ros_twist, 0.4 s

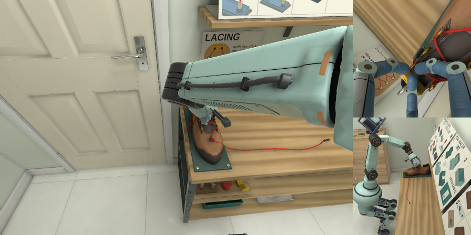R 482 48 941, 50 -48 -72, 14 87 -48, 12, tips 0 -14 133, 12 7 133, -12 7 133. Base. Head -5 46. Camera 91 203 1305, 70 -6 -72, -8 -100 0

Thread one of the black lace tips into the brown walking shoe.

twist: {linear: {x: -0.006, y: -0.005, z: 0.011}, angular: {x: 0.17, y: 0.10, z: -0.14}}
gripper: {position: 0.014}
thumb: {thumb_x: 0.000, thumb_y: -0.003, thumb_z: 0.000}
index: {index_x: 0.003, index_y: 0.002, index_z: 0.000}
middle: {middle_x: -0.003, middle_y: 0.000, middle_z: 0.000}
cmd_vel: {linear: {x: 0.000, y: 0.000}, angular: {z: 0.000}}
head: {pan: 0.00, tilt: 0.00}
